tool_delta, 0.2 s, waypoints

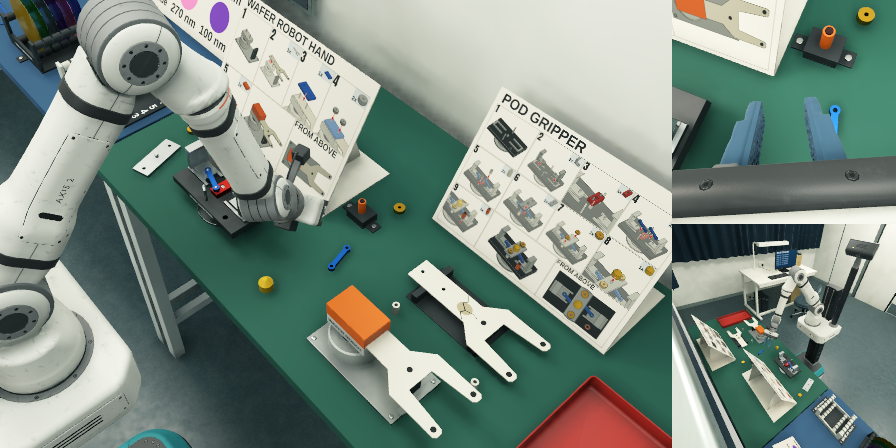R -54 1017 909, 27 76 59, 92 -2 -39, 32. Base. Camera 1142, 0 76 65, 100 0 0

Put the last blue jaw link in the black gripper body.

R473538519492496511500 B500500500
